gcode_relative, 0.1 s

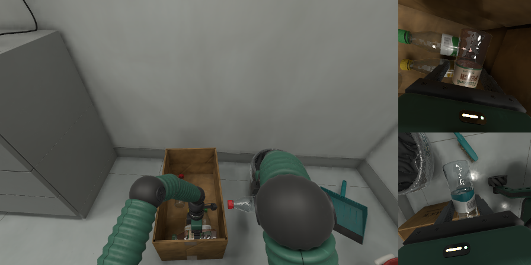R 460 -223 379, 0 0 -100, -100 -4 0, 57. L 429 17 111, -27 -1 -96, -96 -3 27, 87. Base. Camera 117 1 1067, 74 1 -67, 2 -100 0

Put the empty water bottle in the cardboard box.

T1 G91 G1 X0.0 Y0.0 Z0.0 A0.0 B0.0 C0.0 S54.9
T2 G91 G1 X4.7 Y0.0 Z15.7
